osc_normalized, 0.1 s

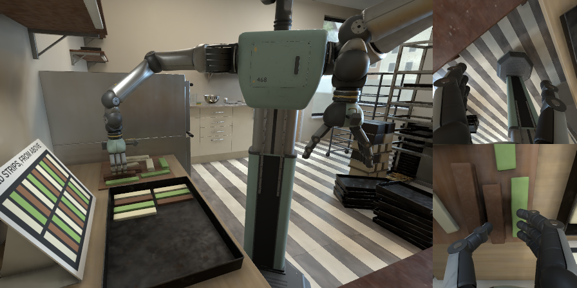R 184 -677 68, -2 0 -100, 76 65 -1, 42, tips 0 -30 145, 23 29 147, 0 29 147, -23 29 147. L 360 173 276, 0 0 -100, 0 -100 0, 126, tips 0 76 145, 23 -74 147, 0 -74 147, -23 -74 147. Base. Camera 1014 14 472, -93 -25 -27, -27 96 2

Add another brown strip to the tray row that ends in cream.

[-0.017, -0.019, -0.021, 0.000, 0.000, 0.000, 0.33, 0.000, 0.000, 0.000, 0.000, 0.000, 0.000, 0.000, 0.000, 0.000, 0.000, 0.000, 0.000, 0.000, 0.000, 0.000, 0.000, 0.000, 0.000, -1.00, 0.000, 0.000, 0.000, 0.000, 0.000, 0.000, 0.000, 0.000, 0.000, 0.000, 0.000, 0.000, 0.000, 0.000, 0.000]
